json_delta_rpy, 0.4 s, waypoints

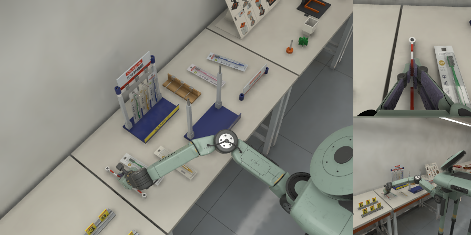R 904 331 28, 64 2 -77, 3 -100 0, 6. Base. Camera 161 694 1611, 39 -40 -83, -78 -63 -6

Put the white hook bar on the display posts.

{"arm": {"position": {"x": -1.0, "y": -0.1, "z": 18.5}, "rotation": {"roll": 0.0, "pitch": 0.2, "yaw": 0.2}, "grip": 0.01}}
